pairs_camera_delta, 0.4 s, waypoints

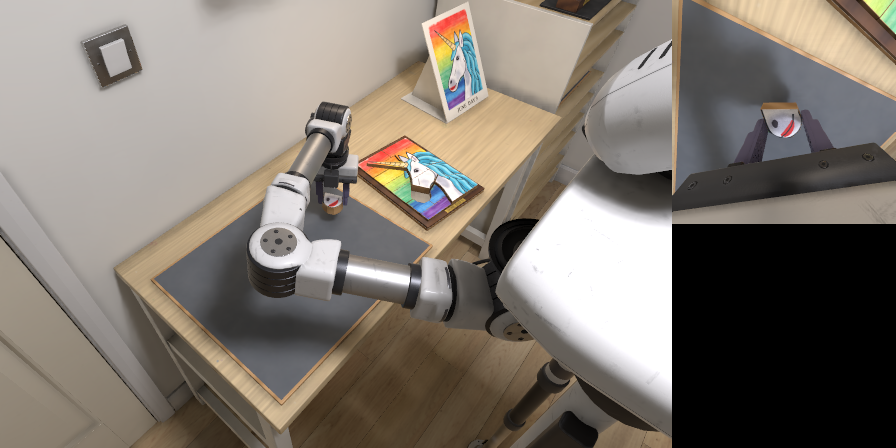R -7 -61 1083, 0 66 75, 100 7 -6, 48. Base. Camera 842, 0 -67 -74

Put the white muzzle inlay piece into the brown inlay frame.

position x=+148 y=-32 z=+31 rotation rx=-0.1 ry=+0.6 rz=+0.1 grip=-10 | base forward=+0 left=+0 turn_left=+0.0
